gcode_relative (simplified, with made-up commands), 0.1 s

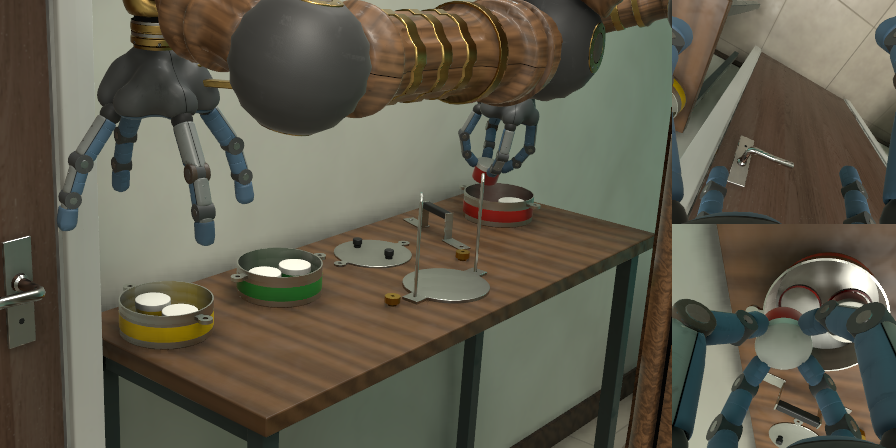R 652 -625 113, 26 -2 -97, -65 74 -19, 46, tips 0 -33 177, 32 -1 178, 0 33 178, -33 0 177. L 414 500 323, 0 0 -100, -96 29 0, 195, tips 0 110 179, 110 0 179, 0 -110 179, -110 0 179. Camera -506 1327 711, 59 -74 -32, -77 -63 4

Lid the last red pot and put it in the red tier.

T1 G91 G1 X-1.3 Y-0.1 Z-8.0 A0.1 B-0.2 C0.0 S31.3
T2 G91 G1 X0.1 Y0.4 Z-0.2
